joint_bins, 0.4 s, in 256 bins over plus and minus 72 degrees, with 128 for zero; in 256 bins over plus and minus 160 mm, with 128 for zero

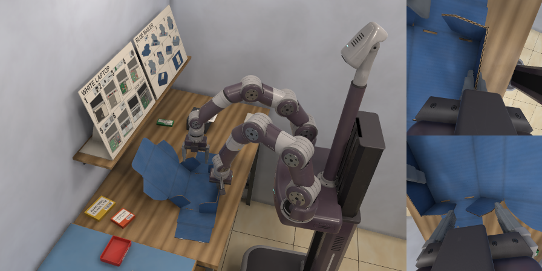R joints -10 39 17 79 0 46 -83, 514 -107 886, -2 0 -100, 100 5 -2, 92. L joints -23 19 46 93 56 22 -117, 379 -21 828, 1 -34 -94, -100 -5 1, 7. Torso joints 669. Base. Camera 259 1304 2174, 12 -77 -62, -98 -19 4

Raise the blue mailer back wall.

127 117 133 141 129 122 129 245 128 128 128 128 128 128 128 0 128 128 128 128
